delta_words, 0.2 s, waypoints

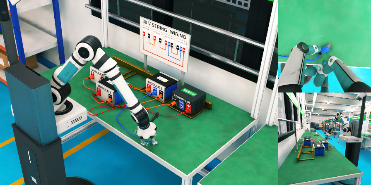R 71 1350 1608, 25 91 32, -6 35 -94, 31, tips 0 -30 146, -20 6 93, 12 16 147, -12 17 146, -26 -8 108. Base. Camera 1394, 0 54 84, 100 -1 0

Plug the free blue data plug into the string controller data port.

R right 5 down 16 away 6 cw 1 close 1t500500500i500500500m500500500r500500500l500500500 B500500500
